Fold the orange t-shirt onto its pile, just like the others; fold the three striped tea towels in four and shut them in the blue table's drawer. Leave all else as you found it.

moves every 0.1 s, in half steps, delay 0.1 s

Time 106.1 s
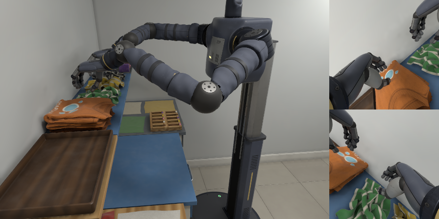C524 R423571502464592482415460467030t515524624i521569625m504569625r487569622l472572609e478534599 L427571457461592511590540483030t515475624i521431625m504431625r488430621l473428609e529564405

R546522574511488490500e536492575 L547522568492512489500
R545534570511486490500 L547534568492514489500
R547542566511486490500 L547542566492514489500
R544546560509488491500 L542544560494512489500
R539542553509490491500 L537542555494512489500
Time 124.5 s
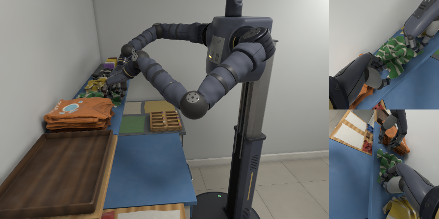C524 R440602528488599499466495406000t517547622i523557626m504554625r487551622l473552609e489536619 L443595489485598509597516484030t515476624i521431625m504431625r488430621l472428609e523578421

hold
L498508502494492501500
L497516505488484500500
L497520507488484500500
L499520504492488499500
L498520502496494501500
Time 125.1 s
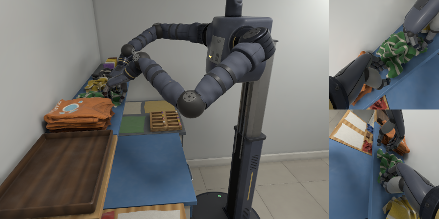C524 R439602528488599499466495406000t517547622i523557626m504554625r487551622l473552609e489536619 L443598490484599500599515493030t515476624i521431625m504431625r488430621l472428609e521578425

L498518498498498500500
L500510498
L500504500
hold
hold
hold
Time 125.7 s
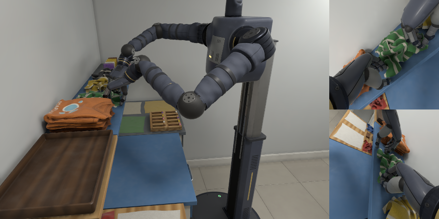C524 R439602528488599499466495406000t517547622i523557626m504554625r487551622l473552609e489536619 L443601489484599499599515494030t515476624i521431625m504431625r488430621l472428609e521580426

L500506500
L500510500
L500510500
hold
L498508498
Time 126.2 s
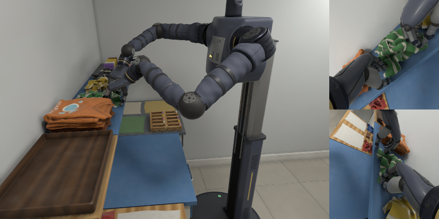C524 R440602528488599499466495406000t517547622i523557626m504554625r487551622l473552609e489536619 L443602490484599499599516494029t515475624i521431625m504431625r488430621l472428609e521580426

hold
L498506498
Lt500497501i500504500m500505500r500504500l500504500
Lt500496500i500505500l500505500
L500504498t500495500i500505500m500505500r500504500l500505500
Lt500494500i500505500m500505500r500504500l500506500
Lt500495500i500505500m500505500r500504500l500506500
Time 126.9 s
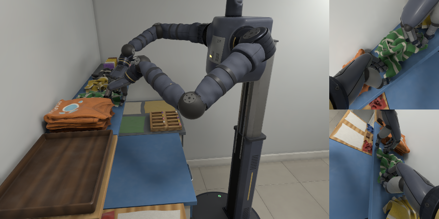C524 R440602528488599499466495406000t517547622i523557626m504554625r487551622l473552609e489537619 L443602490485599499599515494023t515473625i521435625m504435625r488434621l472432609e521580426

L498504500t500496500i500505500m500506500r500504500l500506500
Lt500495500i500506500m500506500r500504500l500506500
Lt500495500i500506500m500506500r500504500l500506500
Lt500495500i500506500m500506500r500505500l501506500
L498506498t500494500i500506500m500506500r500505500l501506500
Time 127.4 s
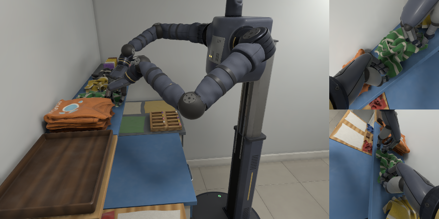C524 R440602528488599499466495406000t517547622i523557626m504554625r487551622l473552609e489536619 L443602489485599499599515494007t515466625i521444626m504445626r488441621l472442610e521580426

Lt500494500i500507499m500506500r500505500l500506500
Lt500494499i500507498m500505499r500505500l500505499
Lt500493499r500505500
Lt500493500r500505500
L500504500r500505500
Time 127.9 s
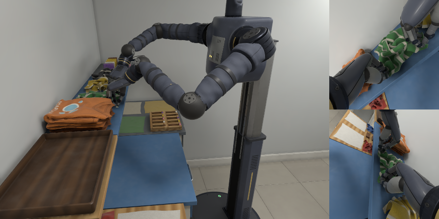C524 R440602528488599499466495406000t517547622i523557626m504554625r487551622l473552609e489536619 L443602489484599499599516494000t515460625i521451625m503452626r488448622l472451609e522580426

Lt501492497m501503499
Lt503479492i498512495m501506497
Lt504468485i497518492m501509496
Lt505466483i498521490m501509495
hold
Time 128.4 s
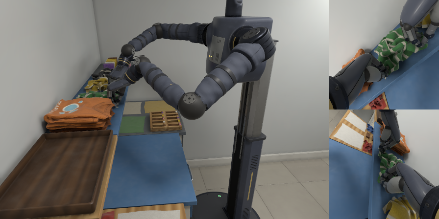C524 R440602528488599499466495406000t517547622i523557626m504554625r487551622l473552609e489536619 L443602489485599499599515494000t514455625i521449626m503454625r488453622l472451609e522581426

L498504500
hold
hold
R500490500 L500488500
R502478500 L502476500
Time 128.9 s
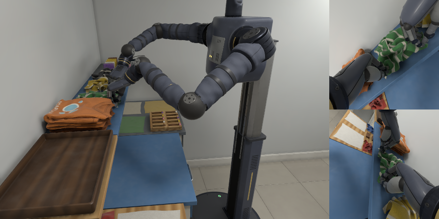C524 R440602528488599499466495406000t517547621i523557626m504554625r487551622l473552609e489536619 L443602489485599499599515494000t514452624i521449626m504454625r488453622l472451609e522581426

R506470501 L506468499
R510470502 L510468498
R512472502 L514468496
R512474502 L514472496
R507486503 L508484497t501505501i500501500m500495501r500496500l500496500
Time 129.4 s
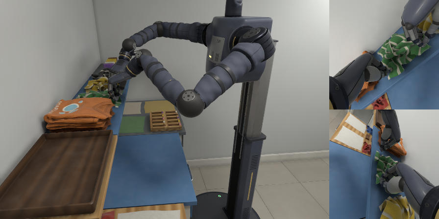C524 R442595528488599499466495406000t517548621i523557626m504554625r487551622l473552609e490534621 L445594489484599499599516494000t514452624i521449626m504454625r488453622l472451609e520578425

R500496502 L502494500
Lm500496500
hold
Lt501499499i499504498m500498500
Lt500500499i499503499m500498501
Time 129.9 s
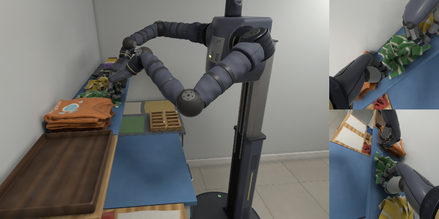C524 R442593529488599499466495406000t517548621i523557626m504554625r487551622l473552609e491533622 L446593489485599499599515494000t514455624i522448626m504452624r488449622l472447609e520577425

Lt500501499i500502499m499497501
Lt500500499
hold
Lt501497499i500499500m500500501
Lt502496499m500501500
hold
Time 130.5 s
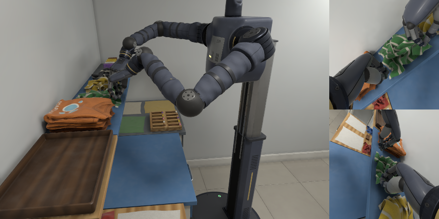C524 R442593529488599499466495406000t517548621i523557626m504554625r487551622l473552609e491533622 L446593489485599499599515494000t513458624i522452625m503449625r488449622l472447609e520577425

Lt502497499
Lm501501500
Lt501497499
hold
Li501498500m500501499
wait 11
Li500497501
hold
hold
Lt501497499
